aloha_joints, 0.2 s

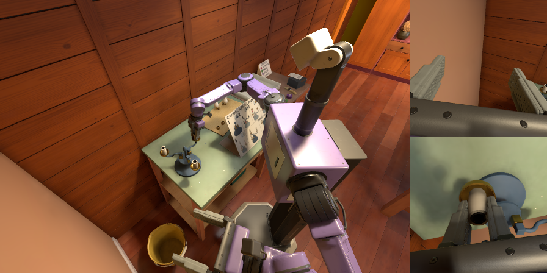R joints 68 75 105 113 56 91 150, 478 -312 168, 13 12 -98, -65 76 1, 26. L joints 145 120 77 137 80 55 -17, 433 363 546, 94 -34 -7, -35 -93 -13, 94. Torso joints 834. Base. Camera 380 496 1001, 3 -69 -72, -100 -1 -4
[2.528, 2.087, 1.348, 2.399, 1.388, 0.960, -0.295, 1.00, 1.189, 1.306, 1.829, 1.972, 0.984, 1.584, 2.617, 0.28, 0.834, 0.000, 0.000, 0.000]

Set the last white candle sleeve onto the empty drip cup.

[2.528, 2.087, 1.348, 2.399, 1.388, 0.960, -0.295, 1.00, 1.189, 1.309, 1.829, 1.974, 0.986, 1.583, 2.616, 0.43, 0.834, 0.000, 0.000, 0.000]
